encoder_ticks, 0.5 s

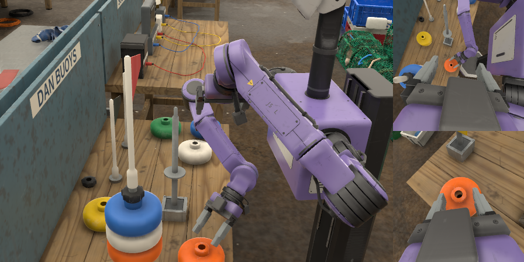R joints 85 10 59 122 -144 -80 125, 361 107 99, 59 47 -66, 62 -78 0, 66. L joints 141 66 83 110 3 -106 0, 353 162 546, -2 -63 -78, -100 3 0, 94. Torso joints 667. Base. Camera 541 1134 1027, -12 -87 -48, -99 12 3
3010,2157,2720,3432,415,1139,3471,66,3651,2804,2994,3300,2081,840,2044,94,667,0,0,2048

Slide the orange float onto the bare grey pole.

2983,2127,2700,3350,374,1197,3458,66,3651,2805,2994,3300,2081,840,2044,94,667,0,0,2048
